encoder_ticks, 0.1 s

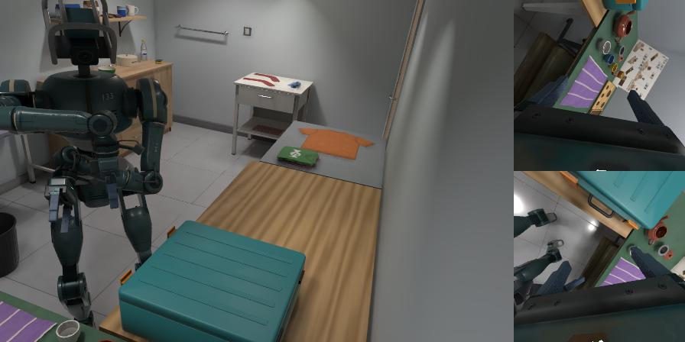R joints 104 9 -95 83 -84 86 -17, 486 23 1082, 14 1 -99, 99 0 14, 110. L joints 33 -8 -63 105 -14 -95 -41, 440 -121 987, 75 -17 -63, 62 -14 77, 110. Torso joints 438. Base. Camera 1458 -31 1646, -80 41 -45, 42 90 9
3229,2155,972,2992,1094,3031,1857,110,2422,1952,1337,3247,1889,962,1582,110,438,0,0,2048

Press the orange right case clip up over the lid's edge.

3229,2152,971,2988,1094,3032,1855,110,2422,1953,1338,3247,1891,964,1582,110,438,-8,-8,2048
